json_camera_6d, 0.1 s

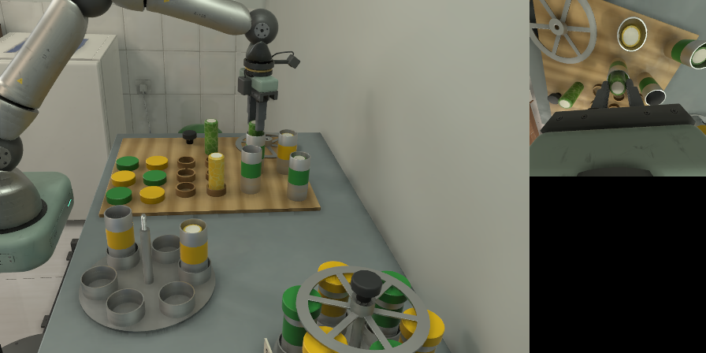R -21 -129 1147, -6 88 47, 47 44 -77, 30. Base. Camera 1414, 5 -88 -47
{"arm": {"position": [-0.021, -0.129, 1.147], "rotation": [0.882, -0.176, 0.438, 0.469, 0.438, -0.767], "gripper": 0.030}, "base": [0.000, 0.000, 0.000]}

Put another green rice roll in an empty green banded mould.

{"arm": {"position": [-0.022, -0.117, 1.152], "rotation": [0.882, -0.182, 0.435, 0.468, 0.443, -0.764], "gripper": 0.043}, "base": [0.000, 0.000, 0.000]}
